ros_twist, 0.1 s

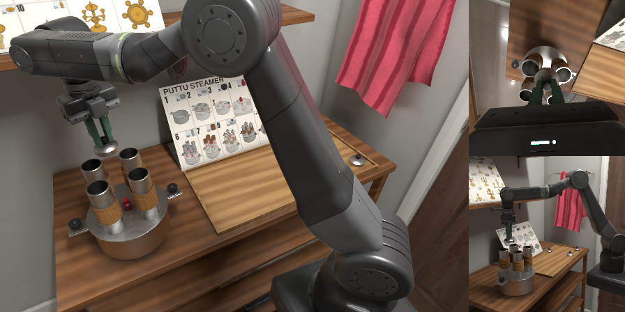R 504 421 309, 0 -1 -100, 45 -89 0, 16. Base. Camera -124 322 703, 73 -27 -63, -35 -94 -1

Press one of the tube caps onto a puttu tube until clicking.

twist: {linear: {x: -0.011, y: 0.123, z: -0.010}, angular: {x: 0.00, y: 0.00, z: 0.00}}
gripper: {position: 0.006}
cmd_vel: {linear: {x: 0.000, y: 0.000}, angular: {z: 0.00}}
